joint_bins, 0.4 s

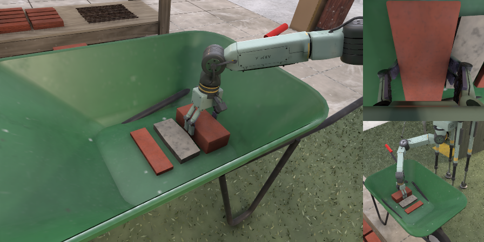R joints 43 80 -108 89 -101 72 -130, 752 21 369, 0 0 -100, 0 100 0, 92. Torso joints 393. Camera 267 472 936, 61 -46 -65, -53 -84 9

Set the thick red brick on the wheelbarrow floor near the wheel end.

132 135 138 137 133 138 130 174 129
